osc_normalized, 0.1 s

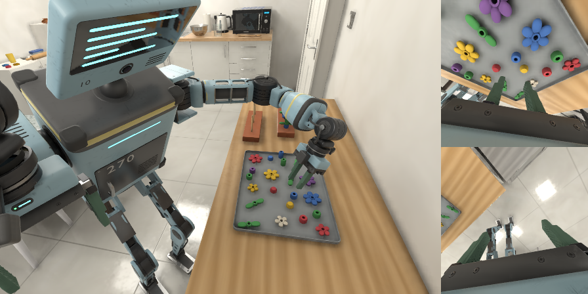R 420 -269 1145, 0 0 -100, 0 -100 0, 110. L 540 327 879, -22 -34 -91, 83 -56 1, 40. Base. Camera 712 -247 1429, -54 61 -58, 77 64 -5

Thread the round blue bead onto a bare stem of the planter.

[0.000, 0.000, 0.000, 0.000, 0.000, 0.000, -1.00, 0.007, 0.016, -0.035, -0.010, 0.005, 0.028, 0.27, 0.000, 0.000, 0.000]
